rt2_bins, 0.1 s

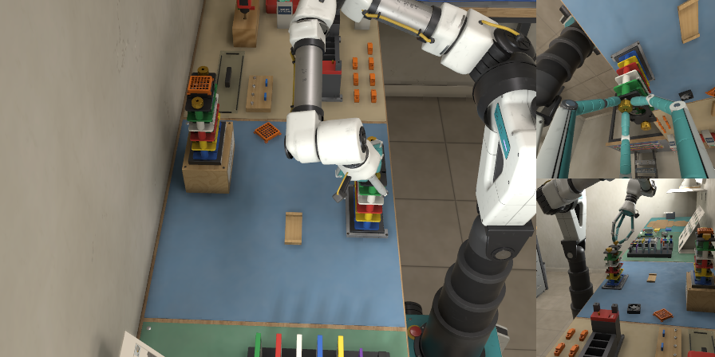R 274 -73 200, -29 -45 -85, 55 -80 24, 22, tips 0 -17 198, 14 9 199, -16 9 199. Base. Camera 435 868 1283, 5 -65 -76, -100 -4 -2

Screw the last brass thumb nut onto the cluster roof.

0 128 128 128 128 128 128 203 128 126 128 130 129 128 126 129 128 128 128 128
